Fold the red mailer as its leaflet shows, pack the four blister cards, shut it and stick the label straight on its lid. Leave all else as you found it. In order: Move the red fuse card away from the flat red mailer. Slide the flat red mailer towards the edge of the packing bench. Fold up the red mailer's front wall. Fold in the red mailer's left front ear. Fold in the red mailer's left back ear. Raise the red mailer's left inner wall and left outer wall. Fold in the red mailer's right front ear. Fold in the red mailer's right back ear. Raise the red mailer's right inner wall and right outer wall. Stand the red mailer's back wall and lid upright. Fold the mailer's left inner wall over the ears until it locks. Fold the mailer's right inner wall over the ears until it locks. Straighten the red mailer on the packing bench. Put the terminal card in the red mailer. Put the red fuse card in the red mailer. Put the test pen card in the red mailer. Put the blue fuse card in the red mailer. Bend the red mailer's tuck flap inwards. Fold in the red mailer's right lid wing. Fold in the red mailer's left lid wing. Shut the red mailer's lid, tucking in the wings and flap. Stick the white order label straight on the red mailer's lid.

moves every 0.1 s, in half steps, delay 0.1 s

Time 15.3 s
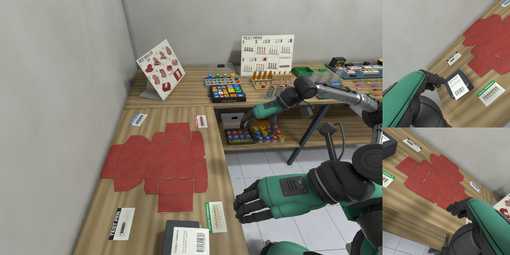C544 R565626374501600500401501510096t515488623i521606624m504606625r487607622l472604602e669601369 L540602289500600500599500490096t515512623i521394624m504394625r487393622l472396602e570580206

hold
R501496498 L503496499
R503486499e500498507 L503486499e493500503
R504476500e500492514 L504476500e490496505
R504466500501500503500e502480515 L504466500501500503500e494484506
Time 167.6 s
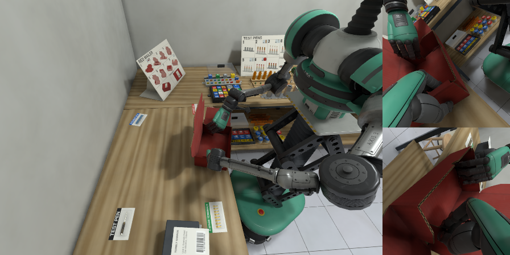C544 R524666415446581523482515403000t518540624i521553626m505548623r489542619l473549609e619632477 L527671362499600501482501402003t518452622i523434629m503434630r485434626l471408608e582588297

Rm500491494r501496498 L501522503
Rm499489492 L501522503
Ri497472486m498485490r501497498
Rt502541474m499487491
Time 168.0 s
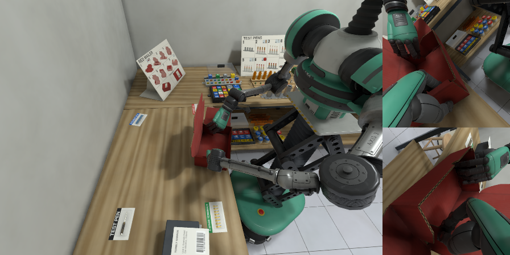C544 R524666415446581523482515403000t518540624i521553626m506548623r489541619l473549609e619632477 L527671362499600501482501402003t518452622i523434629m504434630r485434626l471408608e582589297

Rt501532483i498478490m500491494r500498499
R502500501t500512496i500492497m501497498r500499500
R502500504t500499500i501500500m502501500r500501500
R500500507t500499500i500501500m503502500r500501500l500502500
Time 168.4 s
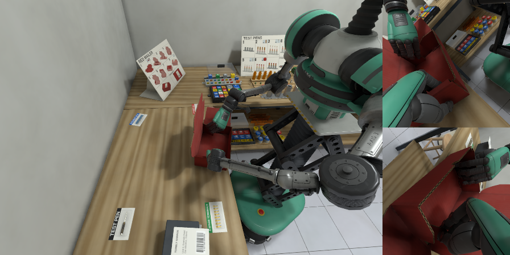C544 R525666416446581522483515403000t518539624i521554627m504548623r488542620l473549609e619632477 L527671362499600501482501402003t518452622i523434629m504434630r485434626l471408608e582589297

R499500509t500499499i499502500m501502500r500502500l500503500
R498498511t500499499i499503500m501503500r500502500l500504500
R498498511t500496500i500507500m501507501r500504499l500506500
R498500511t498489500i500512499m500514501r499519501l500513500
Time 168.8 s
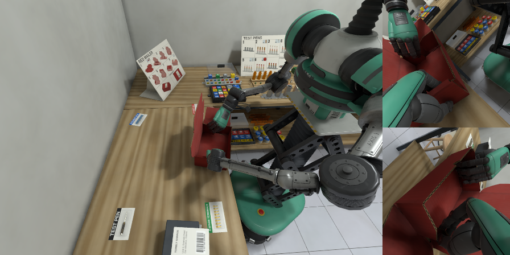C544 R525666418446581522483515403003t518536624i521556627m506551623r488545620l473552609e620632479 L527671362499600502482501402003t518451622i523433629m504433631r485434626l471408608e582589297

R500500512t498484500i500515499m499518502r499528502l500517500
R500500512t498485500i500514499m498517501r500525502l500518500
R502500508t498493500r500514501l500513500
R516498505494502494500
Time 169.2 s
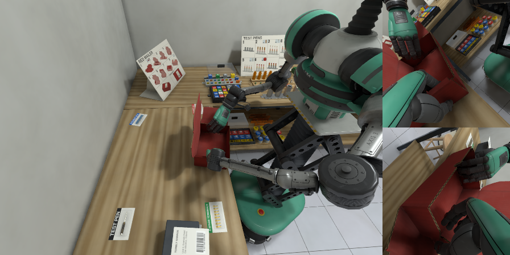C544 R525665420446581522483515403037t516520624i521572625m505571625r488572622l472572609e621631480 L527671362499600502482501402003t518450622i523432629m504433631r485434626l471408608e582589298

R529496502487506490500i500501500e522496514
R535498501483506485500
R536498499483504485500
R533498497485502486500
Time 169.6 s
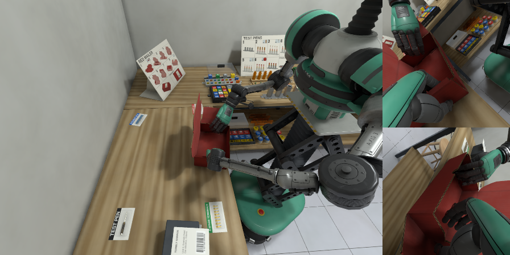C544 R533665420454587516481507402040t515520624i521574625m505574625r488575622l472576609e626630483 L527671362499600502482502402003t518450622i523432629m504433631r485434626l471408608e582589297

R525500494488502485500
R517500496491500488500
R511500497494500491500
R506502499496500495500
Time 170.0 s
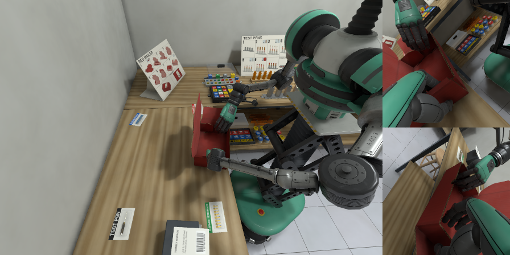C544 R539665419462592509480501402040t515520624i521574625m505574625r488575622l472576609e628630484 L527671362499600502482502402003t518450622i523432629m504433631r485434626l471408608e582589297

hold
hold
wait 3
R496500500
hold
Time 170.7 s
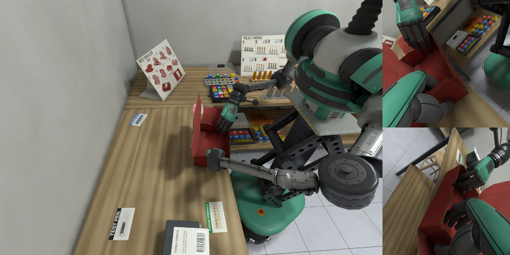C544 R539665419463593508480500402040t515520624i521574625m505574625r488575622l472576609e628630484 L527671362499600502482502402003t518450622i523432629m504433631r485434626l471408608e582589297

hold
R497502501
hold
Rt500503500i500497500m499498500r500497500l500498500
R493500503500498500500t500505500i500495500m499496500r500494500l500495500
R490500505500496500500
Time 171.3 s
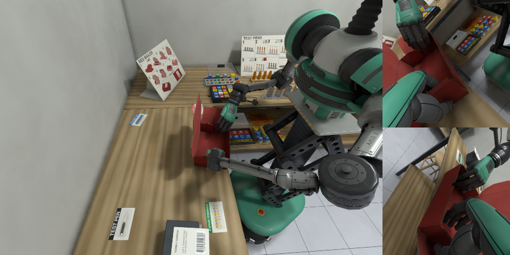C544 R539665419463593508480500402037t515521624i521573625m504573625r488573622l472575609e628630484 L527671362499600502482502402003t518450622i523432629m504433631r485434626l471408608e582589297

R487502506500496500500t500504500i500495500m500496500r500494500l500495500
R487502506500496500500t500503500i500495500m500496500r500494500l500495500
R487500506500496500500t500503500i500495500m500496500r500494500l500495500
R488500504500496500500t500503500i500495500m500496500r500494500l500495500
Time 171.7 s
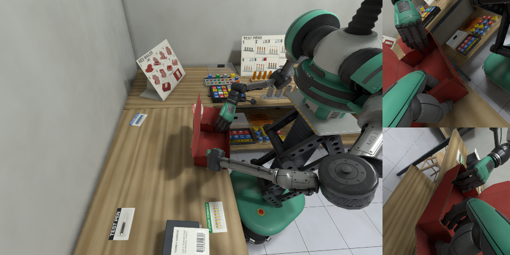C544 R537665420462592506483500401027t515526624i521566625m504567625r488565622l472568609e626630485 L527671362499600502482502402003t518450622i523432629m504433631r485434626l471408608e582589297

Rt500503500i500495500m500496500r500494500l500495500
Rt500503500i500495500m500496500r500494500l500494500
R497500501t500504500i500495500m500496500r500494500l500494500
Rt500504500i500495500m500496500r500494500l500494500
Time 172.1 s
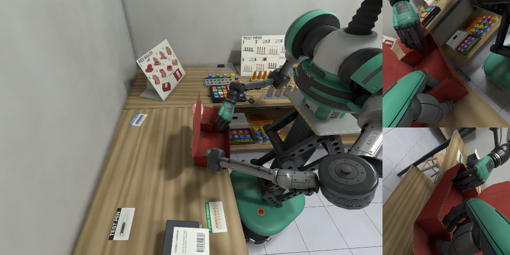C544 R536665421462592506485500401018t515529624i521560625m504563625r488558622l472562609e625630485 L527671362499600502482502402003t518450622i523432629m504433631r485434626l471408608e582589297

Rt500504500i500495500m500496500r500494500l501494500
Rt500504500i500495500m500496500l501494500
Rt500504500i500494500m500496500
Rt500504500m500496500
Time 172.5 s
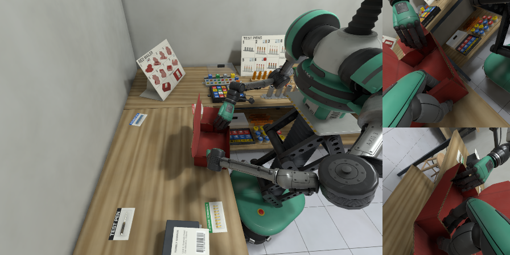C544 R536665421462592506485500401008t515534624i521555626m504558625r488552622l473554610e625630486 L527671362499600502482502402003t518450622i523432629m504433631r485434626l471408608e582589297

Rt500505500m500496500
Rt499500500m500495500
Rt500502499i500497499m501500500r500498500l500498500
Rt501511496i499491497m501499499r500496500l500496500
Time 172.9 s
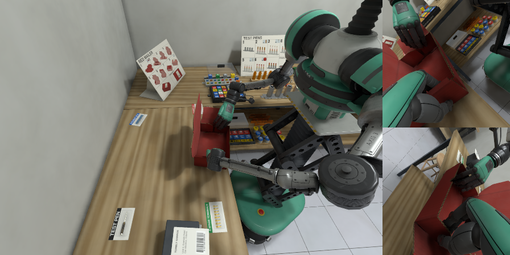C544 R536665421462592506485500401002t515536625i521552626m504552625r488551622l473553609e625630486 L527671362499600502482502402003t518450622i523432629m504433631r485434626l471408608e582589297

Rt503522492i499487495m501497498
R496502500499500497500t503528488i498483493m500494497
R493504500498498492500i498483492r501495497
R493506500497498489500i497481491r501493497
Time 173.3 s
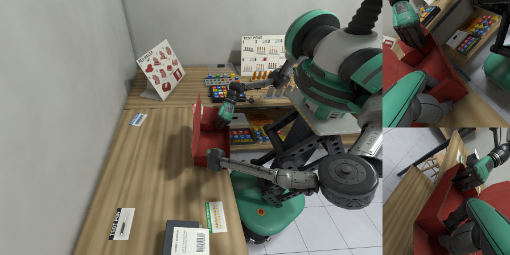C544 R536665421463593505485500401000t516539624i523551626m504552624r487549623l473549609e623630485 L527671362499600502482502402003t518450622i523432629m504433631r485434626l471408608e582589298

R492506502499500490500m500495498r501495497
R491508504499500490500r501496498
R489510503500500488500t503526488
R492510502499500490500
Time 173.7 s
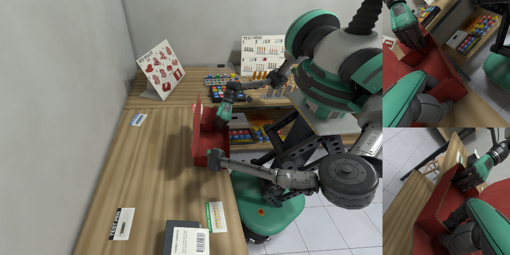C544 R535665421470595504485500401000t515539624i520551626m504551624r487547622l473549609e620630484 L527671362499600502482501402003t518450621i523432629m503433631r485434626l471408608e582589298

hold
hold
R496506500501500498500 L501522498
R494508501500500496500 L501526498
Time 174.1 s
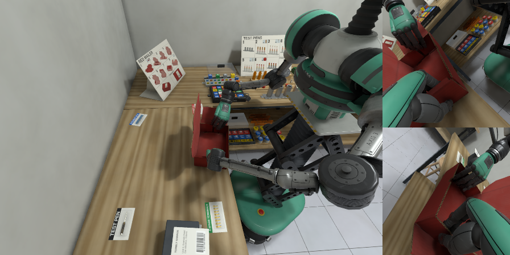C544 R534666421473596503486500401000t515539624i520551626m504551624r487547622l473549609e619630484 L527671362499600502482501402003t518450621i523432629m503433631r485434626l471408608e581589298

R494508501 L501528498
R494508501500502496500 L501530498
R493508500499502494500 L501532498
R493508500499500494500 L501534498
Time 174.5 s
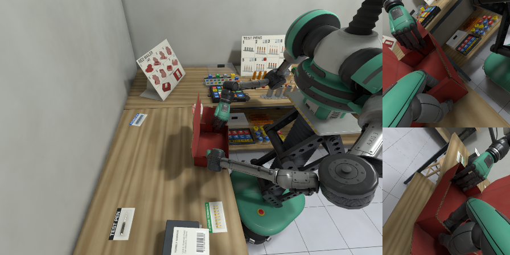C544 R534666421476597503485500401000t515539624i520551626m504551624r487547622l473549609e618630484 L527672362499600502482502402003t518450621i523432629m504433631r485433626l471408608e582589298

hold
R496508500501500498500
hold
hold
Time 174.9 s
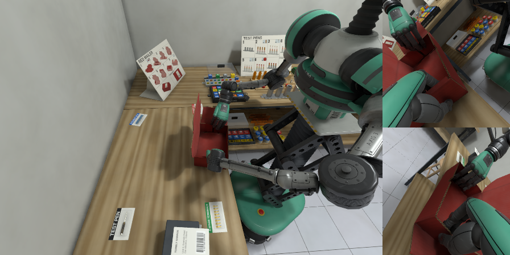C544 R534666421477597503485500401000t515539624i520551626m504551624r487548622l473549609e617630483 L526672362499600502482502402002t518449621i523431629m504432631r485433626l471408608e582589298

Rt502526489 L503536499
L503540499
hold
hold
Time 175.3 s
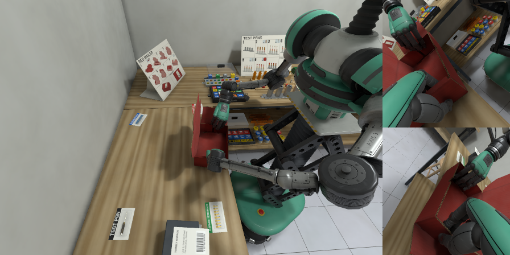C544 R534666421477597503485500401000t515539624i520551626m504551624r487548622l473549609e617630483 L526672362499600502482502402002t519449621i523431629m504432631r485433626l471407608e582590298

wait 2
L503534499
L503528499
L503522499
L502518501
L502512501
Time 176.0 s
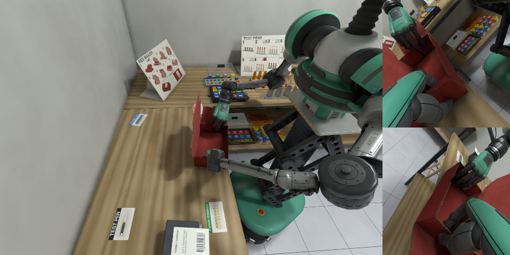C544 R534666421477597503485500401000t515539624i520551626m504551624r487548622l473549609e617630484 L526672362499600502482502402003t518449621i523431629m503432631r485433626l471407608e582589298

L502508501
hold
hold
hold
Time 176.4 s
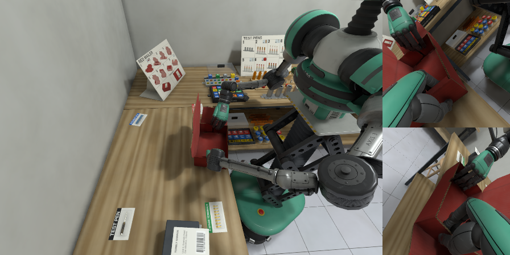C544 R534666421478597503485500401000t515539624i520551626m504551624r487548622l473549609e617630484 L527672362499600501482501402003t518449621i523431629m503431631r485433626l471407608e582589298

Lt493513504i501487500m500486500r499485500
Lt490531506i498491499m501491498r503491498
L502508501t488541506i496491500m502491498r506491498
Lt495521503i497491498m502491497r503491497
Lt501493499i500494499m501491497r499491499
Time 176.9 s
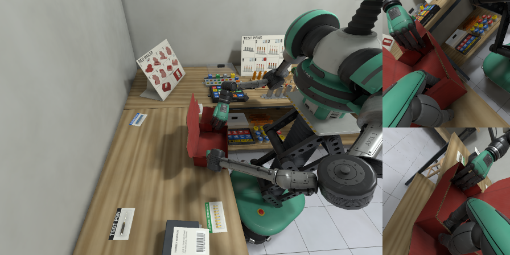C544 R533666421478597503485500401000t515539624i520551626m504551624r487548622l473549609e617630483 L527672362500600500483500402044t508481627i520420629m505422629r489423625l472407608e582589298

Lt504480498i503492499m499491497r497494500
Lt504483498i504491499m498495499
Li505491499m499500501r499500500
Lt501496499i505492499m499503502
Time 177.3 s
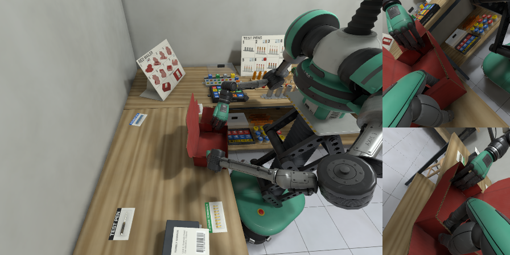C544 R533666421478597503485500401000t515539624i520551626m504551624r487548622l473549609e617630483 L527672362500600500483500401036t512464625i523413629m504412626r487415624l472407608e582589298

Li503491498m500504502r499501500
Li499496499m500505502
Li497501500m500507502
L498502499499500497500i497501500m500508501e496494502
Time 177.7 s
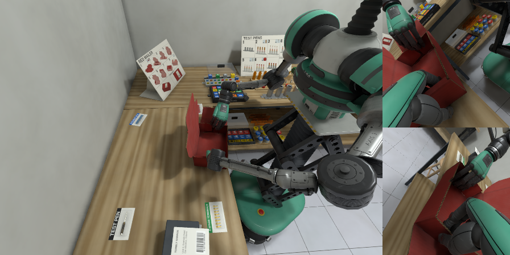C544 R533666421478597503485500401000t515539624i520551626m504551624r487548622l473549609e617630483 L527672362500600500483500401035t512461625i525408628m504415629r486416624l472407608e582589298

L494498499497500489500m500509500e483494516
L488494500497500479500m500508499
Rt501525488i499482492m501495497 L485488502495498474500m500505497
L485486502495498474500m500499497
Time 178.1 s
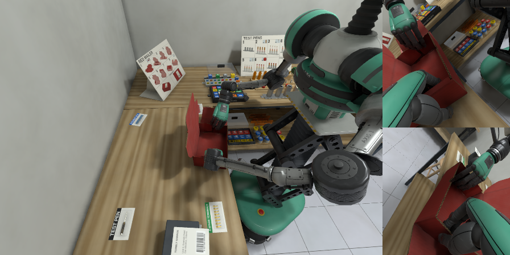C544 R533666421478597503485500401000t515539624i520551626m504551624r487548622l473549609e617630483 L526671362511599499483501401030t512461625i522412629m504421630r486416624l472407608e577589303

L486488503496500476500m500494497
L491490504497500479500m500492498
L493492503498500485500m500492499
L494494501499500490500m500497502
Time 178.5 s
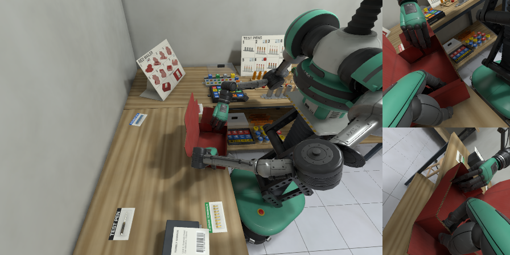C544 R533666421477597503485500401000t515540623i523552626m504552624r487548622l473549609e617630483 L524669363528596496483501401033t512461625i522412629m503414626r486415624l472407608e571590311

L497496501m500502502
Lm500505502r500502500
Lr500503500
Lr501504500
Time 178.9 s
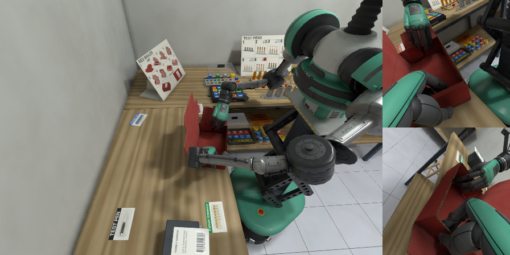C544 R533666421477597503485500401000t515540623i523552626m504552624r487548622l473549609e617630483 L524668363531595496483502401033t512461625i522412629m503414628r486415624l472407608e571590313

Lm500503500r501505500
Lm500504500
Lm500502500r500503500
Lr499501500
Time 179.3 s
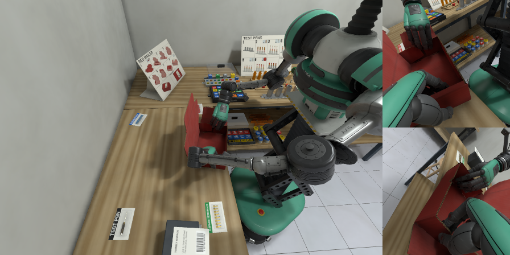C544 R533666421477597503485500401000t515540623i523552626m504552624r487548622l473549609e617630483 L524668363530595496483501401032t512461625i522412629m504417629r486417624l472407608e571590313

Lr499499500
R503504502502500504500t501524490i496480491m500494497 Lr498498500
R506502501502500508500 Lm500500499r499497499
R508502503 Lr499497499
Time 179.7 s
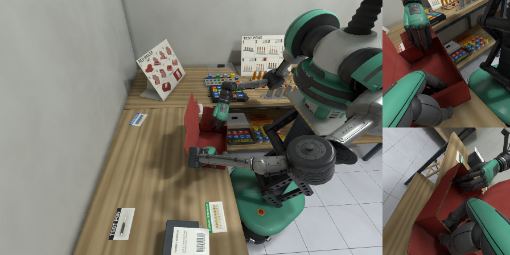C544 R533666421475597504485500401000t515539624i522551626m504551624r487548622l473549609e618630484 L524668363530595496483501401032t512461625i522412629m504416629r485416624l472407608e571590312

Lr500499500
R502504501502498501500
R502504501 Lm501503501r501501501
Lm501504501
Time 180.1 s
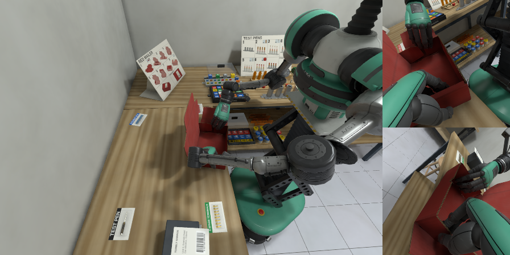C544 R534666421473596504485500401000t515539624i522551626m504551624r487547622l473549609e619630484 L524668363530595496483501401033t512461625i522411629m504415628r485414624l472407608e571590312

Lt502489496i499491498m501500498r502502498
Lt505479490i499495499m500505497r502517498
Li500518501m500514497r500516500
Lt505480487r497514500
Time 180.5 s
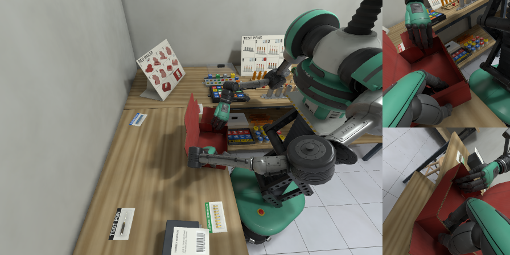C544 R534666421473596504485500401000t515539624i522551626m504551624r487548622l473549609e619630484 L524668363530595496483501401023t515451621i522409628m504418626r487420623l472407608e571590312

Lt506477485i500520500r497514499
Lt507476485i500512499r498516498
Li500513499m500503499r500516497
Lm500502499
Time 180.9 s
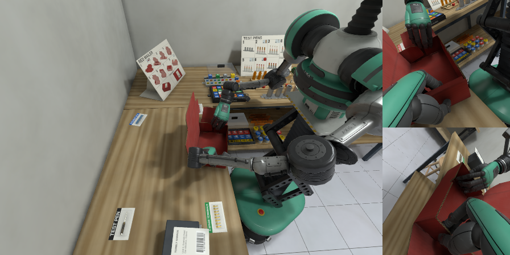C544 R534666421473596504485500401000t515538624i522551626m504551624r487548622l473549609e619630484 L524668363530595496483501401005t516448619i522428629m504428626r483430624l471408608e571590312

Lt505477485m500504498r501512497
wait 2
Rt500516494i498488495m500497499r501497499 L499502502
R500502500t500503499i500498499m500499500r500499500 L499504502
Rt500499500i500501500m500501500r500501500l500501500 L500506500
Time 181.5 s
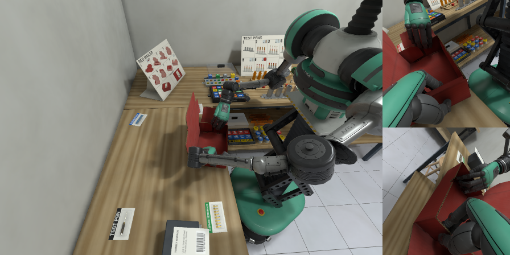C544 R534666421473596504485500401000t515538624i523551626m504551624r487548622l473549609e619630484 L524668363530595496483501402004t516448619i523429629m504429625r483431624l470408608e571590313

R500502500t500499500i499501501m500502500r500501499l500502500 L500506500
R498500499t500499500i499502501m500502500r500503500l500503500 L500506500
Rt500498500i500502501m500503500r500503500l500503500 L499506502
R498498499t500493499i500508499m500508500r500511501l500511500 L500508500
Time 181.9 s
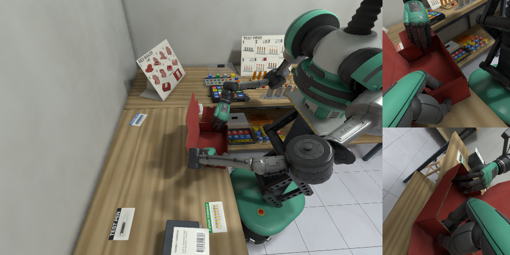C544 R533666421473596504486500401003t515536625i522553627m504553624r487551622l473551609e618630484 L524669363530595496483502402004t516448619i523429629m504429625r483431624l470408608e571591314

R494498501t500486499i499513500m500514501r500517499l499517500 L500510500
R481496504501502503500t500486500i499517500m500515501r500520500l500516500
R467496508500502507500t500492500i499512499r501512499l500509500
R461498509502500508500t500498501l500507500
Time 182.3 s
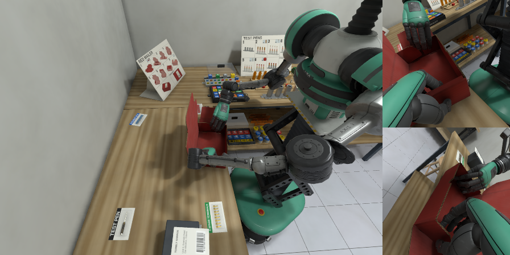C544 R531665421472596504485500401031t515522624i521568627m504568625r487569622l472568609e616630483 L523670363530595497483502402004t517448619i523429629m504429625r483431624l470408608e571591314

R463498510502500508500t500501500
R469498509500500507500
R472496506500500507500
R478498505
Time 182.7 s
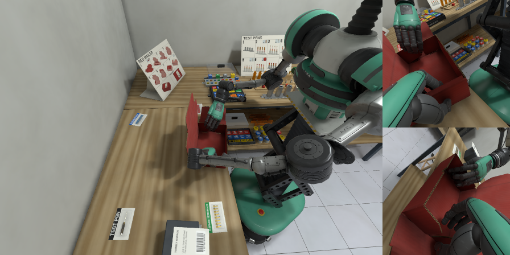C544 R523665423466594505485500401033t515523624i521571625m504571625r488572621l472573609e613629483 L523670363530595497483502402004t517448619i523429629m504429625r483431624l470408608e571591314

R486498503501500503500
R492498502
hold
hold
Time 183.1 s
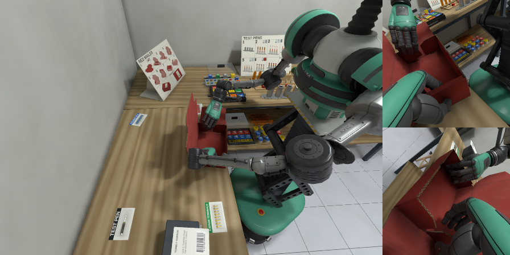C544 R521664424464593505485500401033t515523624i521571625m504571625r488572621l472573609e612629483 L523670363530595497483502402004t517448619i523429629m504429625r483431624l470408608e571591314

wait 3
R500500500
hold
hold
R500500500
hold
Rt500503500i500498500m500498500r500498500l500497500
R496502500t500505500i500496500m500496500r500495500l500495500
R493502500500498500500i500496500m500496500
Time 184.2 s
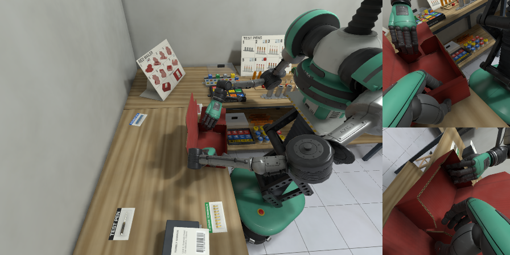C544 R521664424464593505485500401029t515525624i521569625m504569625r488570621l472571609e612629483 L523670363530595497483502402004t517448619i523429629m504429625r483431624l470408608e571591314

R492502502t500504500i500496500m500496500r500495500l501494500
R492502502500498500500t500504500i500496500m500496500r500495500l501494500
R493502500500498500500i500496500m500496500r500495500l500494500
R493502500500498500500t500504500i500496500m500496500r500495500l500494500
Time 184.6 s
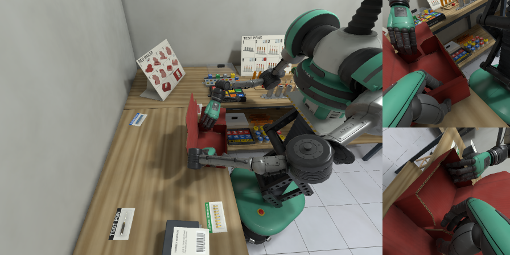C544 R519665424464593505486500401019t515530624i521564625m504564625r488563621l473564610e610629483 L523670363530595497483502402004t517448619i523429629m504429625r483431624l470408608e571591314

Rt500503500i500496500m500495500r500495500l500494500
Rt500504500i500496500m500495500r500495500l500494500
R498500499t499504500i500495500m500495500r500495500l500494500
Rt499504500i500495500m500495500r500495500l500495500
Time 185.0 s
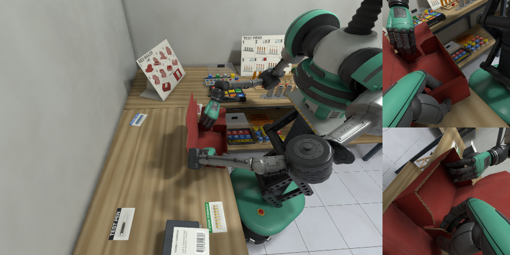C544 R519665424464593505487500401010t515534624i521559625m504558625r488557622l472556610e610629483 L523670363530595497483502402004t517448619i523429629m504429625r483431624l470408608e571591314

Rt500504500i500495500m500495500r500495500
Rt500504500i500495500m500495500r500495500
Rt500499500i500495500m500495500r499500500
Rt501506498i500498499m500499499r500498499l500498500
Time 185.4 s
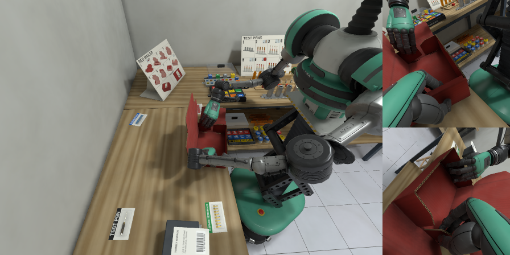C544 R519665424464593505487500401002t515536625i521553626m504553626r487554622l472553610e610629483 L523670363530595497483502402004t517448619i523429629m504429625r483431624l470408608e571591314

Rt502517494i499494497m500498498r500496498
Rt503527489i499490495m501496497r501496498
Rt503526488i499488494m501493496r501495498
Ri499486494m501491496l500499500
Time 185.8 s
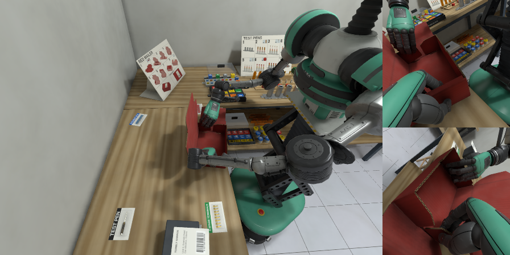C544 R519665424464593505487500401000t515540623i521552625m504554625r487554622l472551610e610629483 L523670363530595497483502402004t517448619i523429629m504429625r483431624l470408608e571591314

Rt503524489
R502500501501500503500
R503502502500500507500i500486493
R504504500501500510500
R504504500502502508500
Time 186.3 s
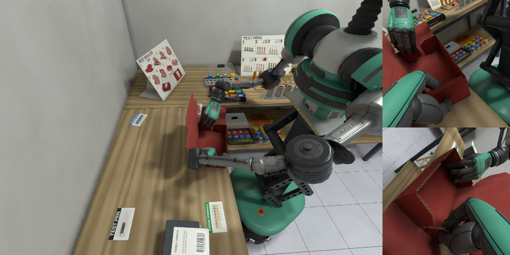C544 R519665424461592505488500401000t515540623i519552625m505553625r488554622l472550610e612629483 L523670363530595497483502402004t517448619i523429629m504429625r483431624l470408608e571591314

R504506500502502508500
R507508500502500508500
R507508500502500508500
R504508500502500508500
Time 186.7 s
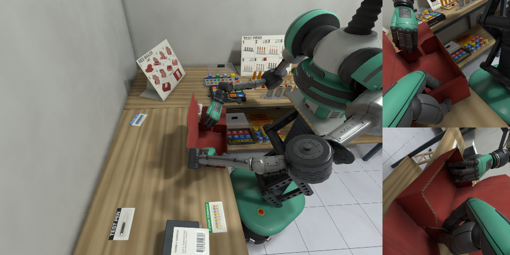C544 R520666424455589506487500401000t514540623i519552624m505553625r488554622l472550610e615630484 L523670363530595497483502402004t517448619i523429629m504429625r483431624l470408608e570591314

R504506500500500504500
hold
hold
R502506501501500503500
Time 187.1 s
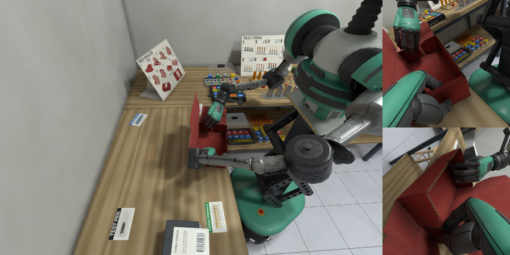C544 R520666424452587506487500401000t514540623i519552624m505553625r488554622l472550610e617630484 L523670363530595497483502402004t517448619i523429629m504429625r483431624l470408608e570591314

R504508500502500508500
R507510500501500510500
R506510499502500508500
hold
